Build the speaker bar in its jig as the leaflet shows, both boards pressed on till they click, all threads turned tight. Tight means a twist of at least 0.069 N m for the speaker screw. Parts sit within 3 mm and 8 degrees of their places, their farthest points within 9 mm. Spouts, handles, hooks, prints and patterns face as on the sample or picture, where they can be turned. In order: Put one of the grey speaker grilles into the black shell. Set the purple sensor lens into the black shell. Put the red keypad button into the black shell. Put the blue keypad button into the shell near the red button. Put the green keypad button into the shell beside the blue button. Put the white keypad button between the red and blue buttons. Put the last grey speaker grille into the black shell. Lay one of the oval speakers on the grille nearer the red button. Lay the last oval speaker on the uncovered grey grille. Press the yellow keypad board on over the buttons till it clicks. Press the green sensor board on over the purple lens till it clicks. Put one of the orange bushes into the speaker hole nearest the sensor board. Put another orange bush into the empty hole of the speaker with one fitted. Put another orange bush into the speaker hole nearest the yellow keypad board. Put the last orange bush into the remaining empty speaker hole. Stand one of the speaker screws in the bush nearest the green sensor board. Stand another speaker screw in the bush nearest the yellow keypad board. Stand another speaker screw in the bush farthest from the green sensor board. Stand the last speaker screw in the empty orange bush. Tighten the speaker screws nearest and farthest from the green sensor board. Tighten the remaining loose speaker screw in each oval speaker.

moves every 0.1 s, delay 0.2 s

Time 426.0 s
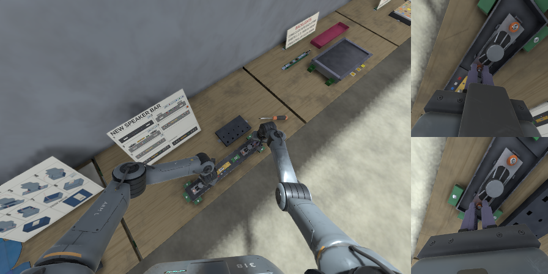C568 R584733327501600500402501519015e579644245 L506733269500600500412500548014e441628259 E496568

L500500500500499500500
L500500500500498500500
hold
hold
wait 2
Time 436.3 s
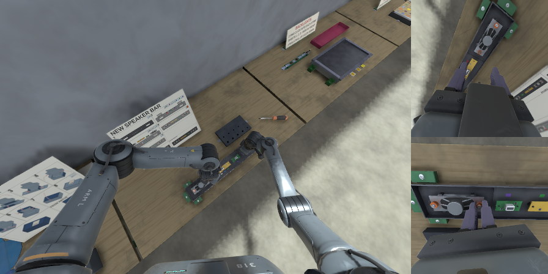C568 R564733312500600500434500425014e581648234 L506703269500600500416500554057e437610271 E496568

R500500500500499500500
R500500500500498500500
hold
R499500500
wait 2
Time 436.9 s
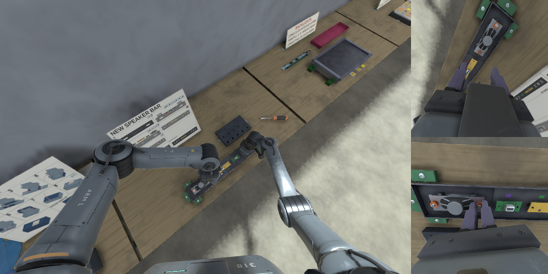C568 R564733312500600500435500424014e581648234 L506703269500600500416500554057e437610271 E496568

hold
R500500500500500500486
hold
hold
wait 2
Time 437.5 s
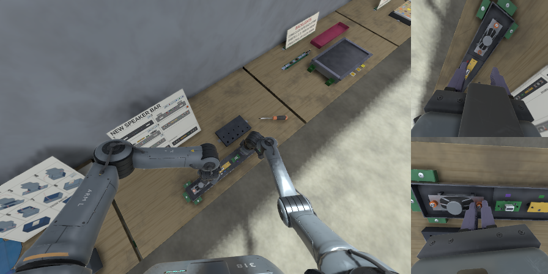C568 R564733312500600500435500424010e581648234 L506703269500600500416500554057e437610271 E496568

hold
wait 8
R500500500500503500500
R500500500500507500500
R500500500500510500500
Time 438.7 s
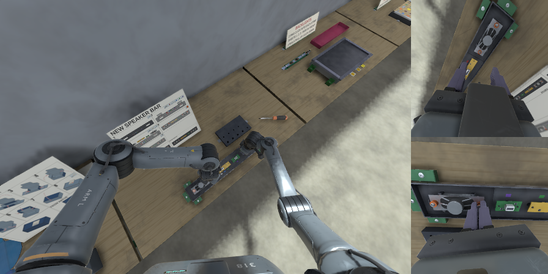C568 R564733312500600500435500424007e581648234 L506703269500600500416500554057e437610271 E496568

R500500500500509500500
R500500500500496500500
hold
hold
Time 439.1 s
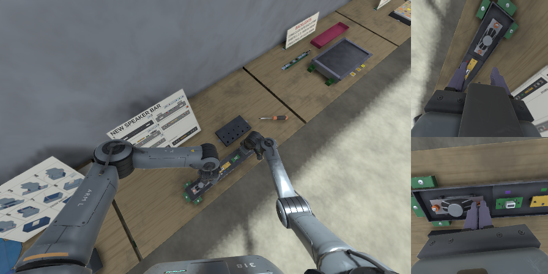C568 R564733312500600500427500432007e580649233 L506703269500600500416500554057e437610271 E496568

hold
hold
R500500500500500500510
R500500500500500500507
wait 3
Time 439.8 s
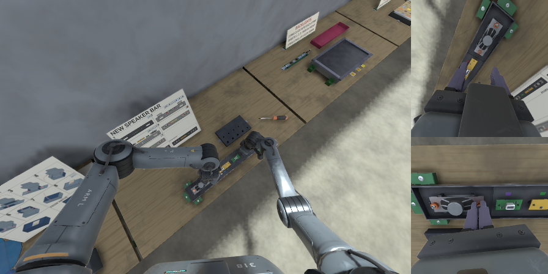C568 R564733312500600500431500427007e580649233 L506703269500600500416500554057e437610271 E496568

hold
hold
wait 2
R500490500
R499478500
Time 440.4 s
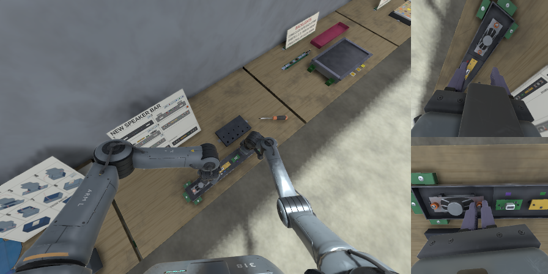C568 R564733312500600500431500427014e580649233 L506703269500600500416500554057e437610271 E496568

R499463500
R499453500500500500540
R500459500500500500540
R501473500499500500540
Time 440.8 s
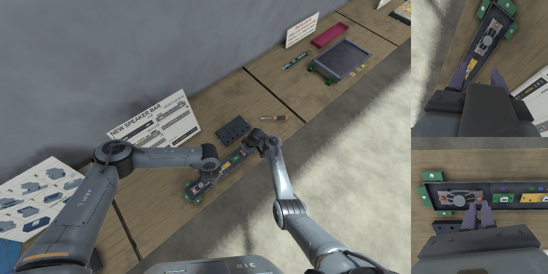C568 R564721312500600500431500427014e577650231 L506703269500600500416500554057e437610271 E496568

R501487500499500500540
R500496500500500500533
hold
hold
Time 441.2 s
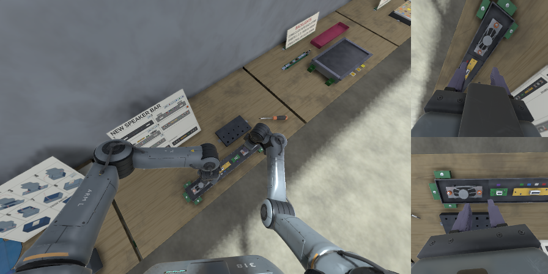C568 R564711312499600500431499427038e566651230 L506703269500600500416500554057e437610271 E496568

hold
hold
hold
hold
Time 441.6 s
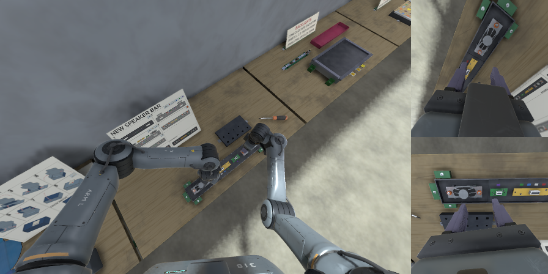C568 R564711312500600500431500427057e566651230 L506703269500600500416500554057e437610271 E496568

hold
hold
hold
hold
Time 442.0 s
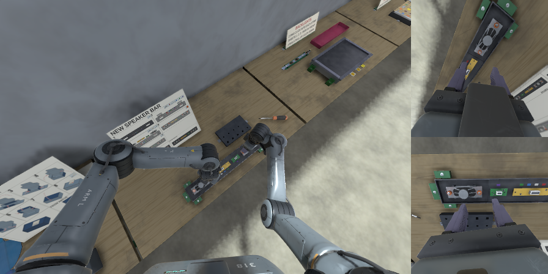C568 R564711312500600500431500427057e566651230 L506703269500600500416500554057e437610271 E496568

done
